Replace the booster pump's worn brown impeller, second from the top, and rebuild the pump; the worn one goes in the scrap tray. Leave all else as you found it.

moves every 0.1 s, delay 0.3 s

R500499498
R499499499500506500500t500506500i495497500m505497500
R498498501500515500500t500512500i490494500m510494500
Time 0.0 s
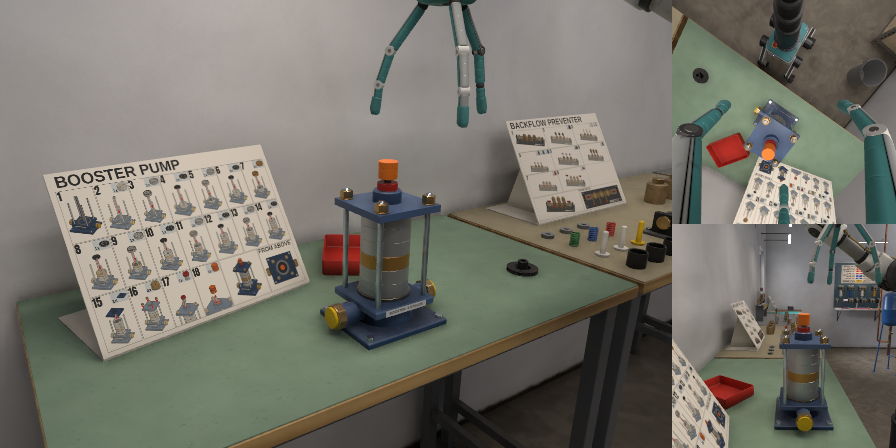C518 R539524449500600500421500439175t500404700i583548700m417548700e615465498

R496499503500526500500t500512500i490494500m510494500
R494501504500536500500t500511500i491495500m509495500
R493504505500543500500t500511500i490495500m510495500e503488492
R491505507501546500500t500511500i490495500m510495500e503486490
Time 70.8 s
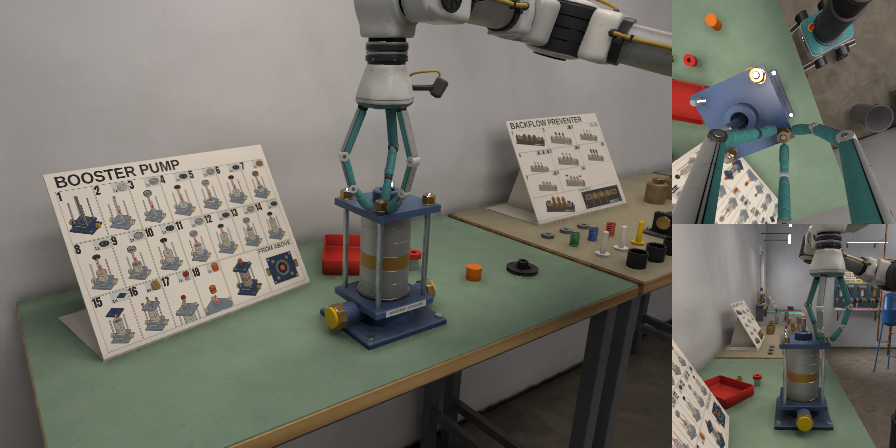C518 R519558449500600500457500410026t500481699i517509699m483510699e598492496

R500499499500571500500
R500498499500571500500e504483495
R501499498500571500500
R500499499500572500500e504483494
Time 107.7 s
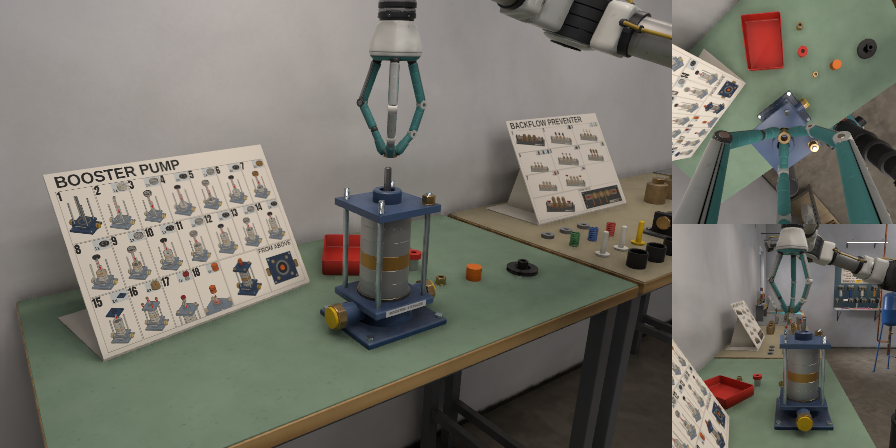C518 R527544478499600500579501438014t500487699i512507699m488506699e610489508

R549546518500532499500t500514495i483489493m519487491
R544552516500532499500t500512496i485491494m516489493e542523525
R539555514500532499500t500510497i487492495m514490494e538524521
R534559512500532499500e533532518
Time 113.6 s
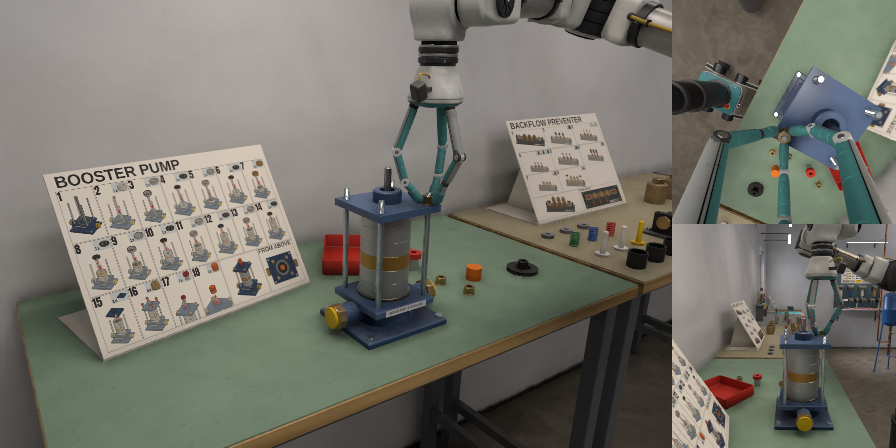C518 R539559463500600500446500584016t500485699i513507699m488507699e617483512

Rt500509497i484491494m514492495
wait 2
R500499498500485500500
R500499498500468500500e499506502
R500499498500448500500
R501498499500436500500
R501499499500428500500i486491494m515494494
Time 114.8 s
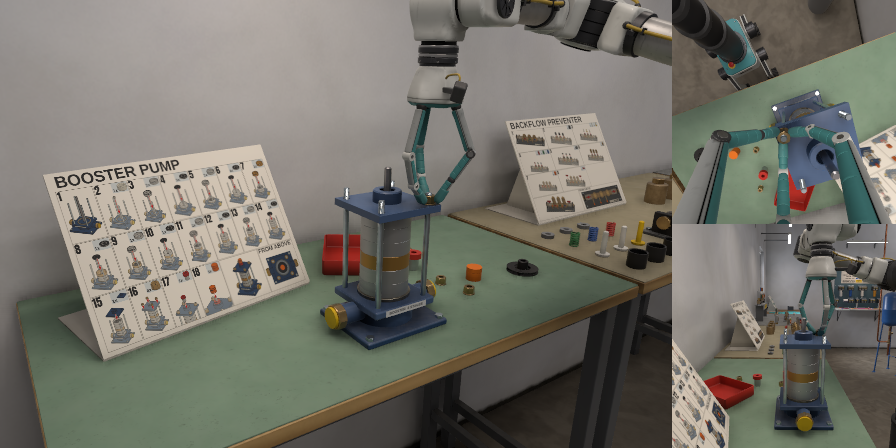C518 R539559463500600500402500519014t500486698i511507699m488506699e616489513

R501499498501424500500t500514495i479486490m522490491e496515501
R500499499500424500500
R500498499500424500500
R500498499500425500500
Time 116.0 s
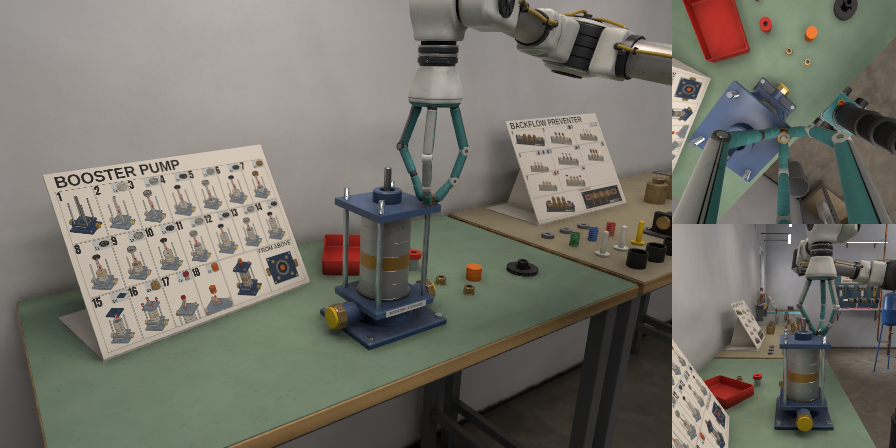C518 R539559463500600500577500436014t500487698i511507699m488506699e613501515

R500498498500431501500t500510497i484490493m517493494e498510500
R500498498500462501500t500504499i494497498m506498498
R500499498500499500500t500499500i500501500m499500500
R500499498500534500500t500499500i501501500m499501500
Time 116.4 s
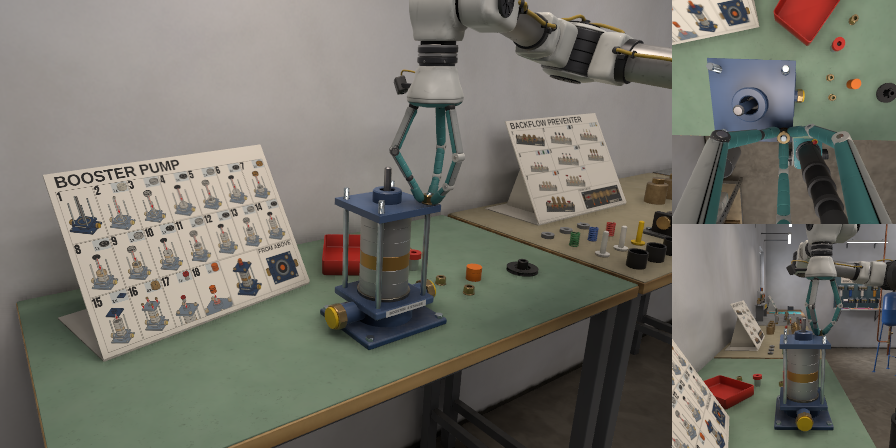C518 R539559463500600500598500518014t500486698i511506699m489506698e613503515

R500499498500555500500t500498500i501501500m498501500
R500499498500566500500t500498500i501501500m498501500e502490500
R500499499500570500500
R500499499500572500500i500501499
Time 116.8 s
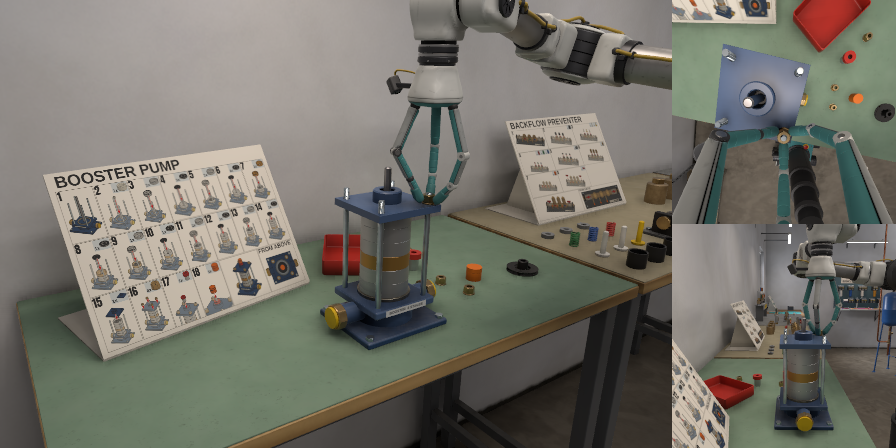C518 R539559463500600500598500519018t500484698i513507699m487507699e613504515

R500499499500572500500e503488500
R500499499500572499500i502501500m498501500
R500499499500571499500t500499501i503501501e502485498
R500499498500571500500t500498501
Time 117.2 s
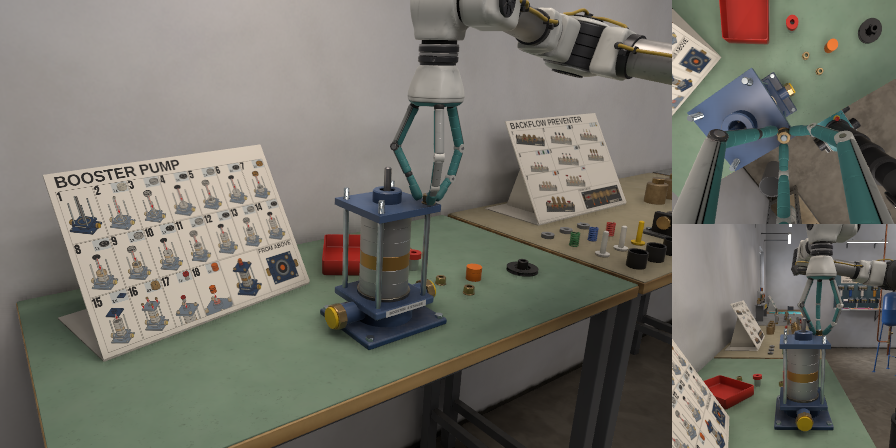C518 R539559463499600500581500442021t500483699i514508699m485508699e614501515

R500499498500571500500
R500499498500572500500m499501500e503485498
R500499499500572500500
R500500499500572500500
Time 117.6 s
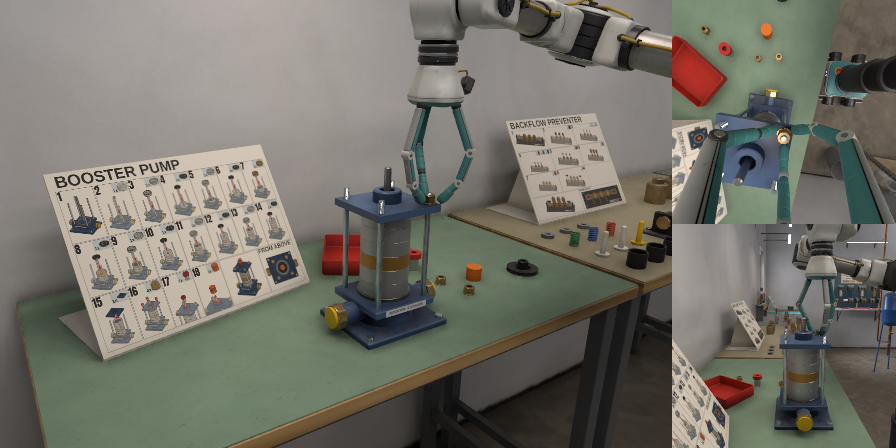C518 R539559463500600500512500401025t500481699i517509699m483509699e615496514

R500499499500571500500e502483496
R500499499500571500500
R499499498500571500500
R500500498500571500500e504481495
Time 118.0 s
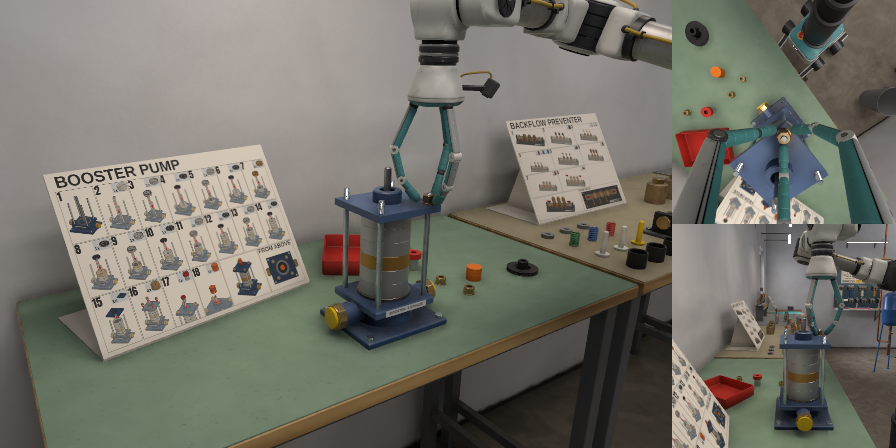C518 R540559463500600500434500425026t500481699i517509699m482510699e616491514

R499499498500571500500
R500499499500572500500
R500499498500572500500e504480493
R500499499500572500500
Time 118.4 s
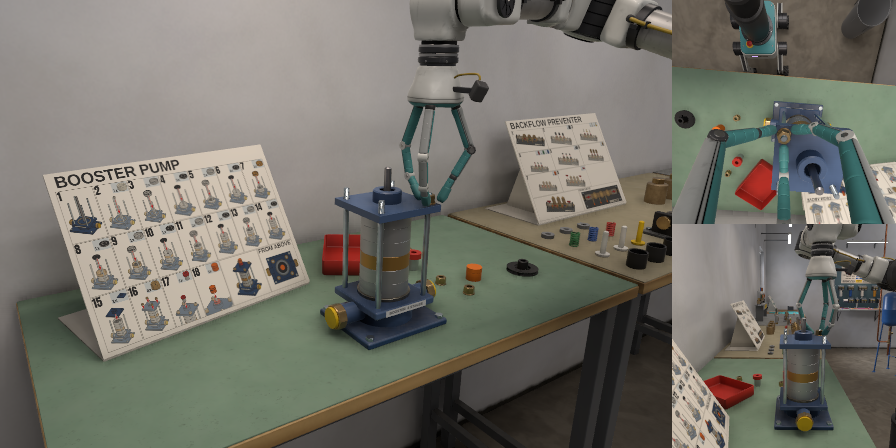C518 R539559463500600500400500497026t500481699i517509699m482510699e617485512

R500499499500571500500
R500499499500571500500e504478490
R500499498500569500500t500503500i497499500m502499500
R500499499500557500500t500505500i496498500m504498500
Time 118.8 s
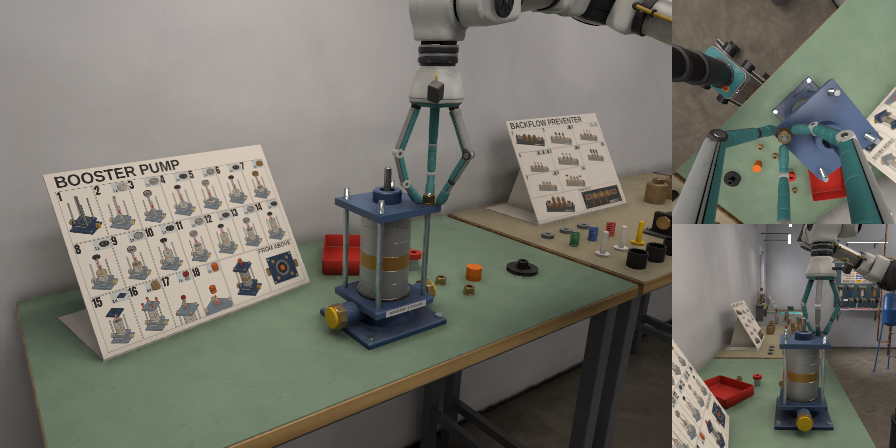C518 R539559463500600500431500572027t500481699i517509699m482510699e618477509

R500499498500542500500t500505500i496498500
R500499499500524500500t500504500i496498500m504498500
R500499499t500501500m504498500
Rt500505498i493496497m505497498
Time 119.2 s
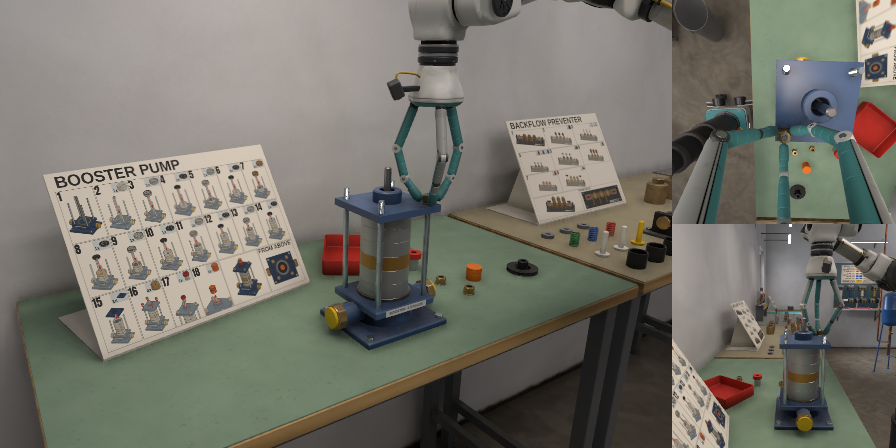C518 R539559463500600500499500600020t500484700i514508700m485509699e619470506

Rt500509497i489494496m508495497
Rt500510496i487493495m510494496
Rt500511496i486492494m512493495
R500499499500492500500t500512496i485492494m513493495
R500499499500477500500e499507504
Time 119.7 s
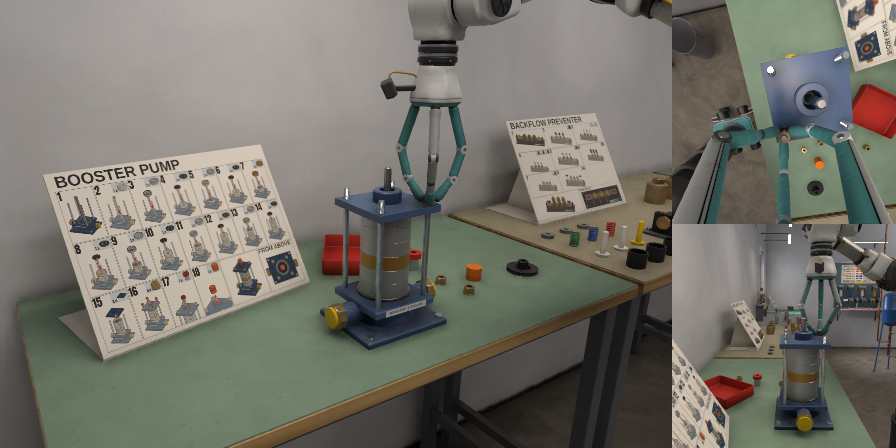C518 R539559463500600500513500599015t500486699i512507699m488507699e619468505

R500499499500459500500
R500499499500443500500i486491494
R500499499500433500500i485490493m514493494e497523512
R500499499500429500500i486490494m513493495
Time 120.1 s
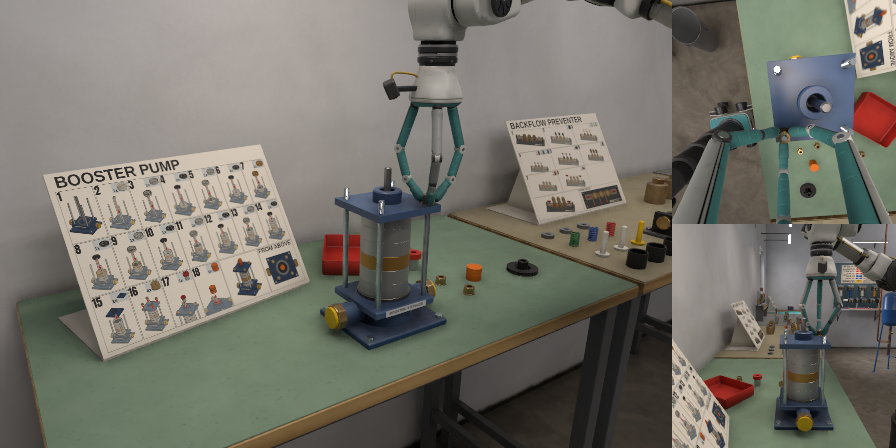C518 R539559463500600500499500600014t500487699i512507699m488506699e619469505

R500498498500428500500m513494495
R500498498500427500500t500513495i483490493m515493494e496523509
R500499498500427500500t500511496i486490494m513494495
R500499498500427500500e497520507
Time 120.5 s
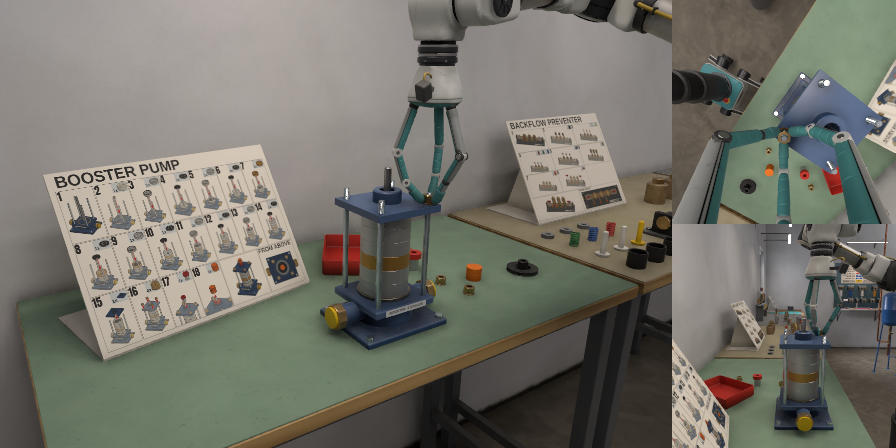C518 R539559463500600500430500572014t500487699i512507699m488506698e618476509

R500498498500427500500t500512496i484489493m515492494
R500498499500427500500i485489493
R500499498500427500500t500511497i486490494m514493495e497519505
R500498498500427500500t500511496i485489493m515493494
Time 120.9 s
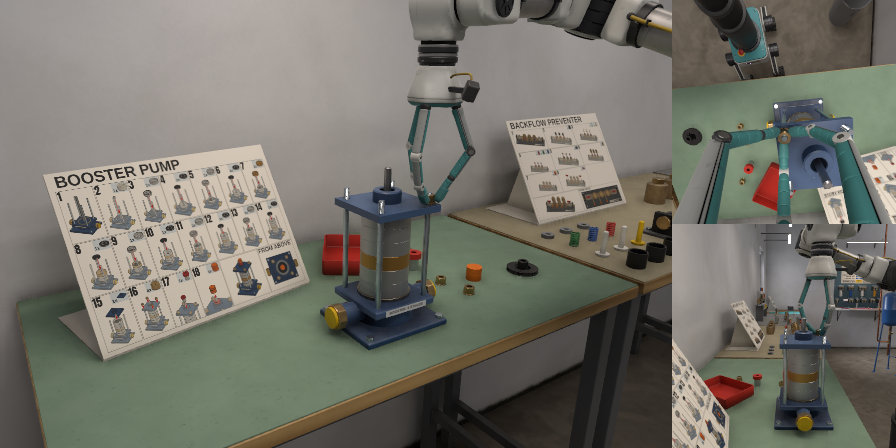C518 R539559463500600500400500495014t500487699i512507699m488507698e617484512

R500498498500427500500i486490494m514493495
R500499498500427500500i485489493m515493494e497516504
R500499498500427500500
R500498498500427500500i486490494m514494495
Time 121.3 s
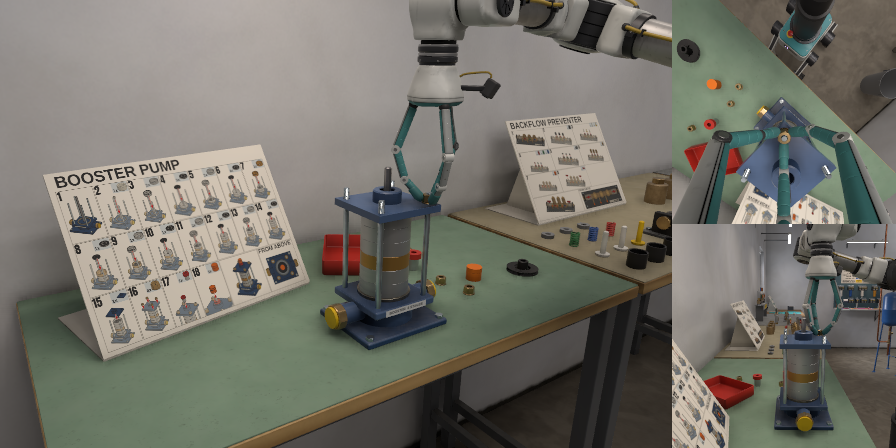C518 R539559463500600500438500422014t500487699i511507699m488507699e616490513

R500498498500427500500t500511497e497516502
R501498498500427500500t500513496i484489493m516493494
R501499498500427500500t500511497i487490494m514494495e499512502
R501499498500427500500t500511496
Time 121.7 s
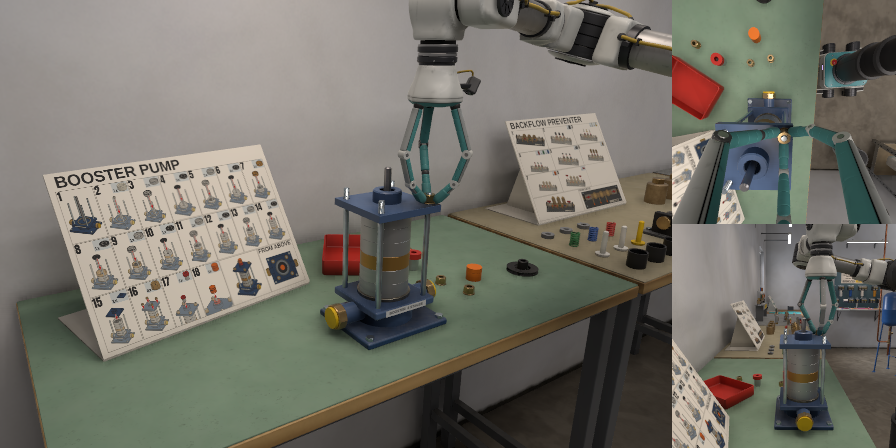C518 R539559463500600500518500402014t500487699i511507699m488506699e615495514

R500498498500427501500t500513495i485489493m516493493
R500499499500427501500t500515495i482488492m518492493e499510501
R500499499500427500500t500517494i480487491m520491492e501496500
R501498499501427500500t500514495i483488492m517492493e502492500
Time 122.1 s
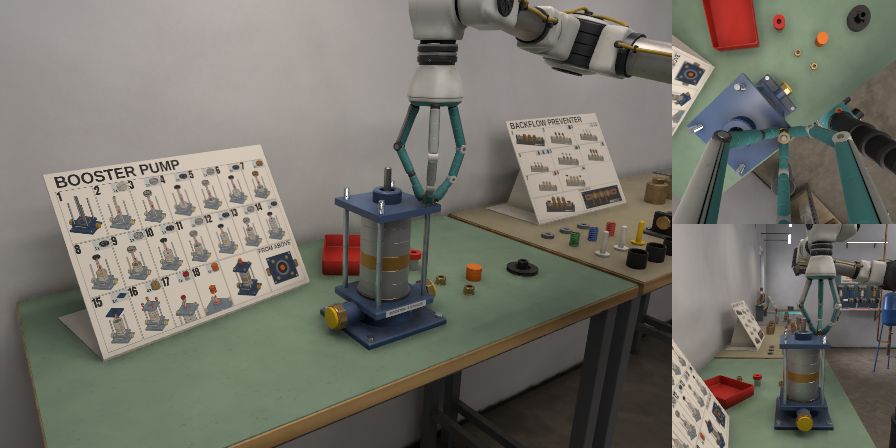C518 R539559463500600500585500448014t500486699i512507699m488506698e614500515

R501498499501447500500t500507498i492494497m509496497
R500498499500481500500t500499500i500500501m500500501
R500499499500519500500i501501500m499501500
R500499499500547500500t500499500i501501500m499501500
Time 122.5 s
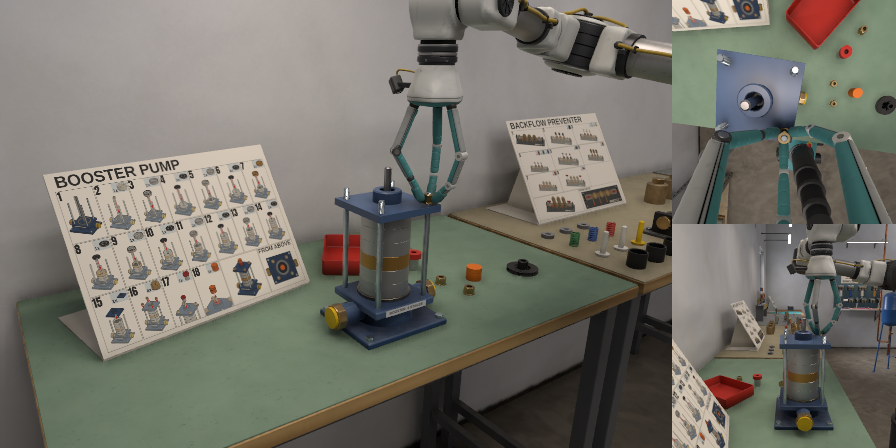C518 R539559463500600500596500529014t500487699i512507699m489506698e613500515

R500499499500562500500t500499499i501501499m498501499e502489499
R500499498500569500500t500498500i502501500m498501500
R500499498500571500500t500498500i502501500m498501500
R500500498500571500500e503486499
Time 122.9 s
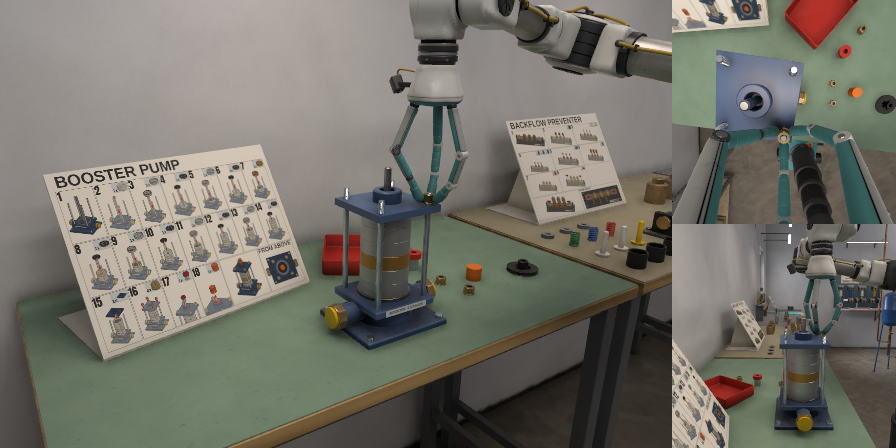C518 R539559463500600500600500510019t500484699i514508699m487508699e614499515

R500499499500571500500i501501500
R500499499500571500500t500499500i501501500m499500500
R500499498500572500500t500499500i501501500m499501500e504482497
R500499498500572499500i501501500
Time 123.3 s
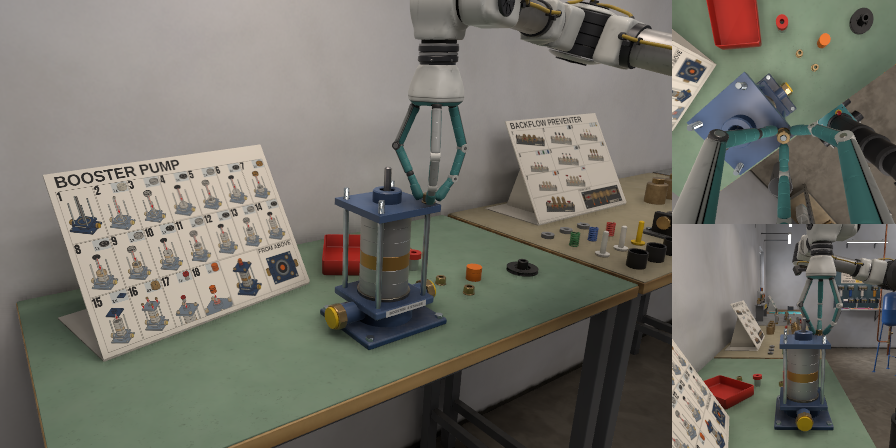C518 R539559463500600500575500434023t500482699i515509699m485509699e615495514

R499499498500572499500t500499500
R500499498500571500500e502483495
R500499499500571500500
R500499499500571500500m499500500e504479494
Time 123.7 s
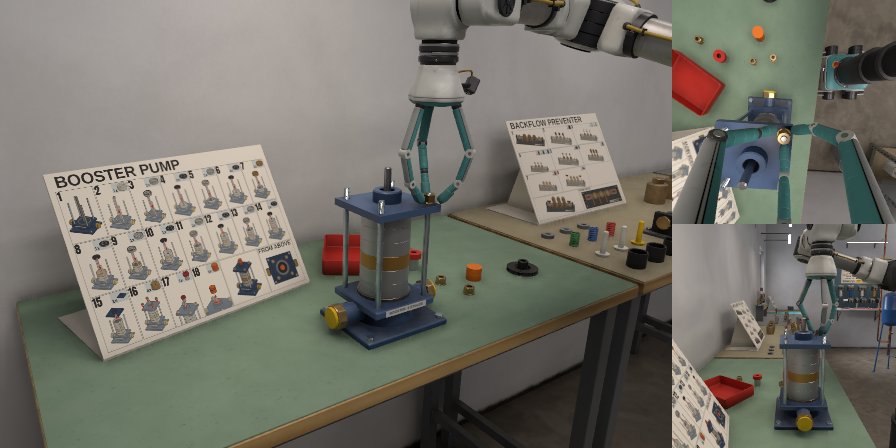C518 R540559463500600500501500400026t500481699i517510699m484510699e616489513

R500499499500572500500
R499499498500572500500
R500499498500571500500e503480492
R500499499500571500500
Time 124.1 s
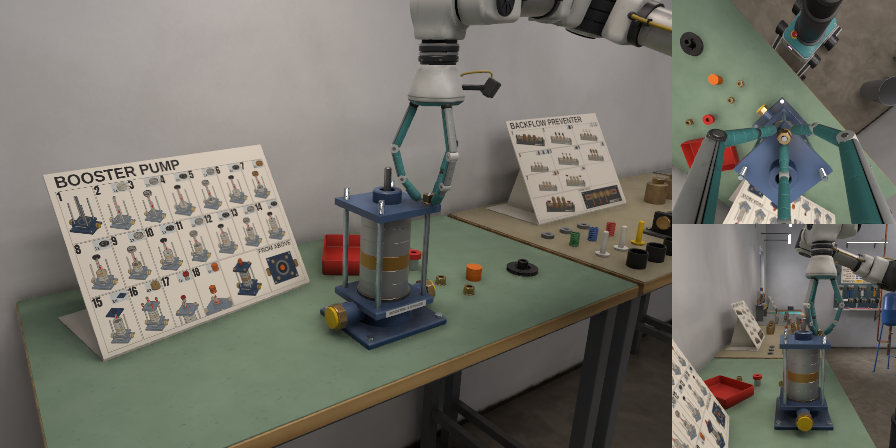C518 R539559463500600500427500431026t500480699i517510699m483510699e617483512

R500499499500571500500e503477489
R500499498500572500500
R500499499500572500500e503476486
R500499498500571500500
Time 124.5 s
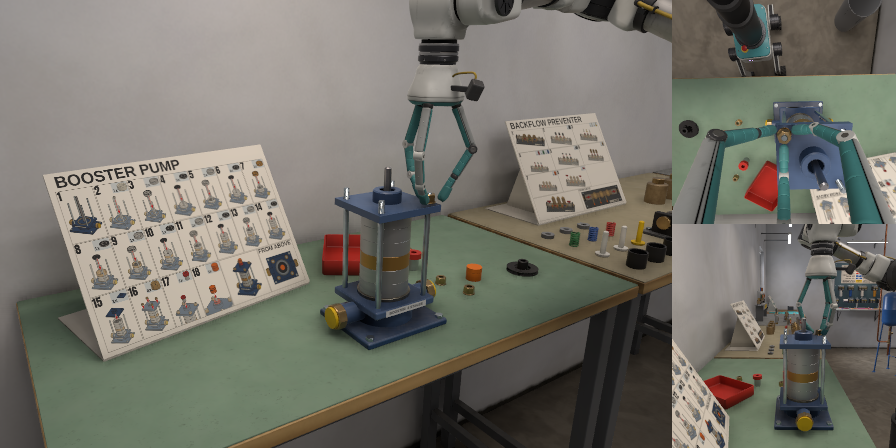C518 R539559463500600500400500508027t500480699i517510699m483510699e618476509

R500499499500571500500e503475483
R500499498500571500500
R500499499500564500500t500504500i496497500m503498500
R500499498500550500500e501483485
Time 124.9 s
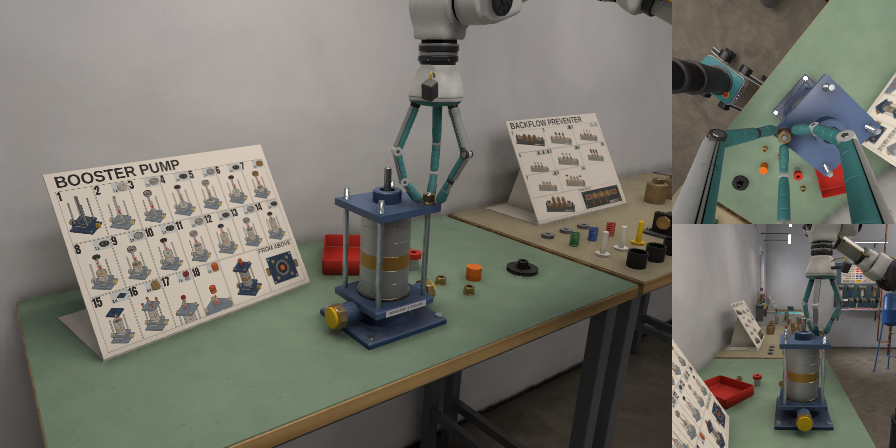C518 R539559463500600500439500579027t500480699i517510699m483510699e619467504

R500499499500532500500i496497500
R500499499500517500500t500504501i497498500m503498501
Ri499500500m503498501
Rt500501500i498499499m501500500
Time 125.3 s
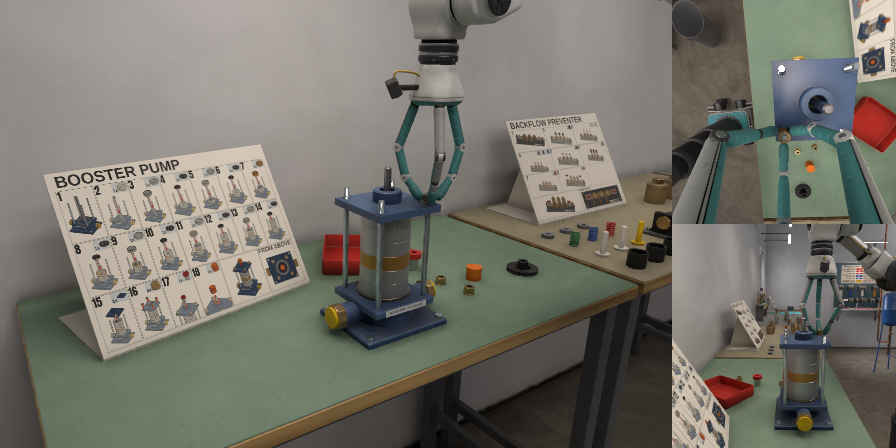C518 R539559463500600500504500600020t500484699i514508700m485508699e620460498

Rt500505497i491495496m506497497
Rt500509496i485492495m511494495
R500500499500497500500t500511496i484491494m513493495
R500499498500484500500m513493495
R500499498500468500500t500511496
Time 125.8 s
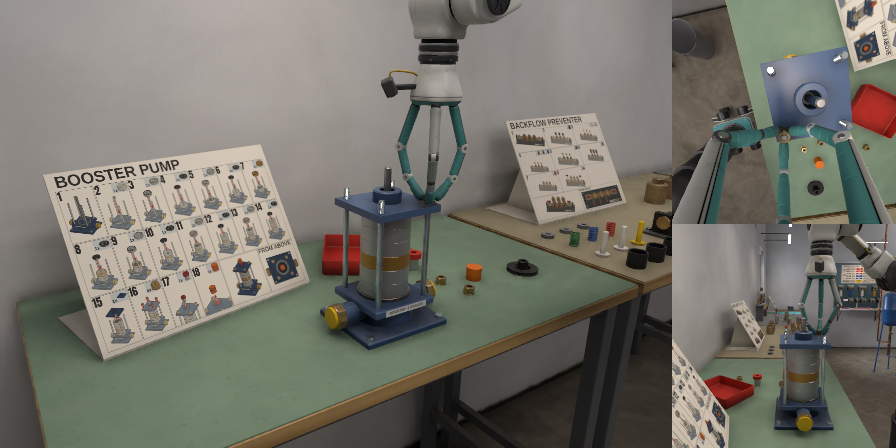C518 R539559463500600500514500599016t500486699i513507699m488507699e620458497

R500499498500450500500i485491494e497519515
R500499499500438500500
R500499498501431500500
R500499499500428500500e497527518
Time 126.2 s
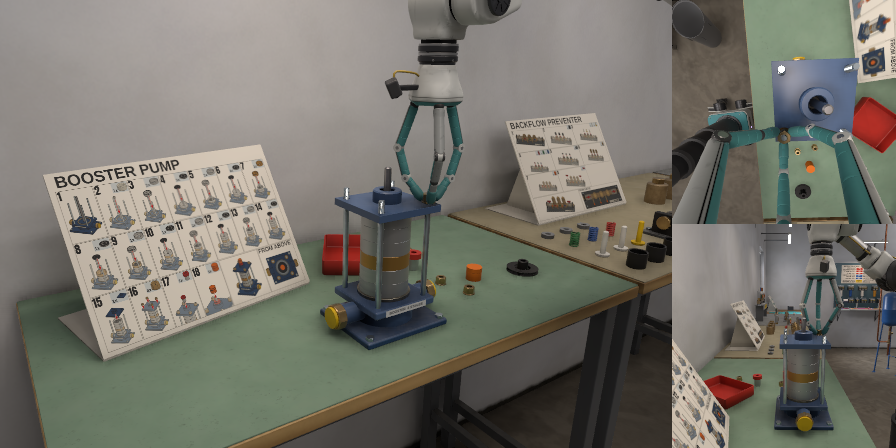C518 R539559463500600500492500600014t500487699i512507699m488506699e620460499

R500499499500427500500
R500499499500427500500i484489493m514493494
R500499498500427500500t500513495i482488492m517492493e495525512
R500499498500427500500t500511496i484489493m514493494
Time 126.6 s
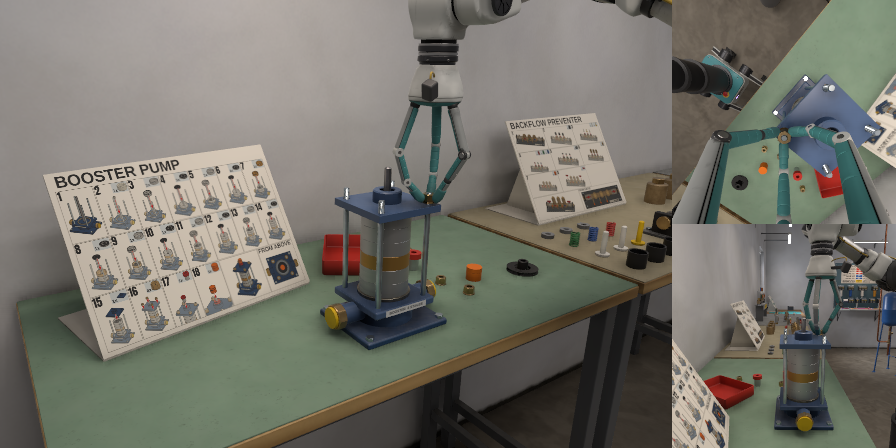C518 R539559463500600500423500564014t500487698i512507699m488506699e619468504

R500499498500427500500t500512496i482488492m517492493
R500499498500427500500t500514495i480486491m519490492e497522509
R500499499500427500500t500512496i482487492m517492493
R500499498500427500500t500514495i480486491m519491492
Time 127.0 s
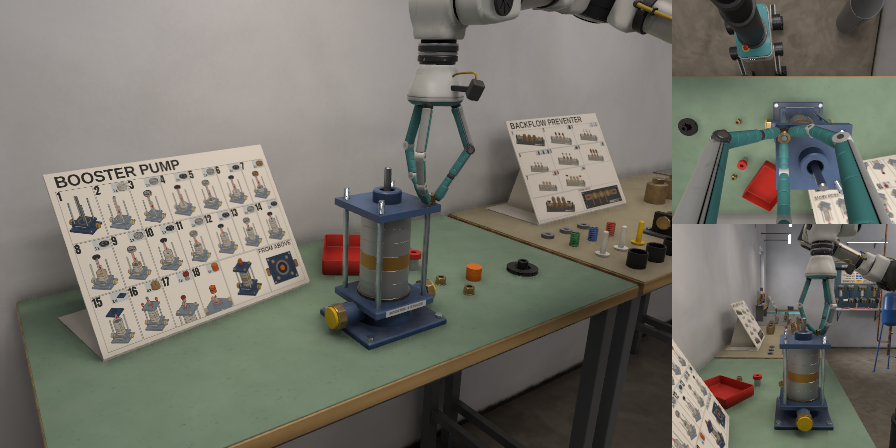C518 R539559463500600500401500484014t500487698i511507699m488506699e618476509

R500499498500427500500t500512496i483488492m517492493e496521506
R500499498500427500500t500510496i485489493m515493494
R500499498500427500500t500512496i483488492m517492493e497517504
R500499498501427500500t500511496i485489493m515494494
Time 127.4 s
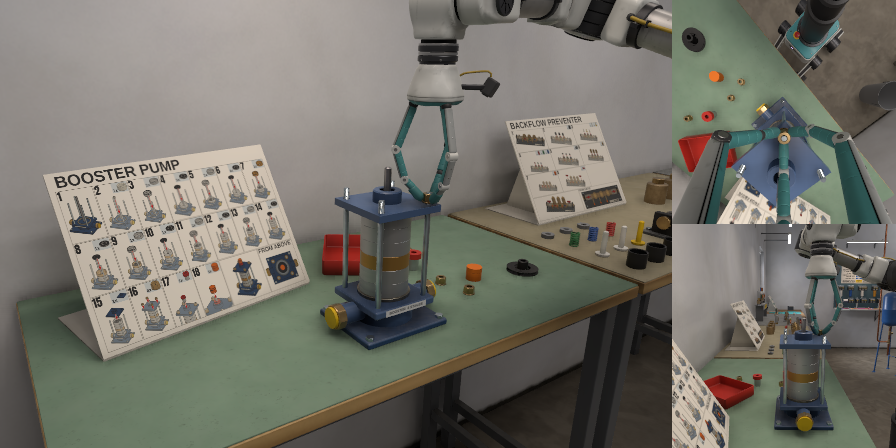C518 R539559463500600500447500416014t500487698i511507699m488506698e617484512

R500498499500427500500
R500499499500427500500t500510497i486490494m514495495e497516503
R500499499500427500500
R500499498500427501500
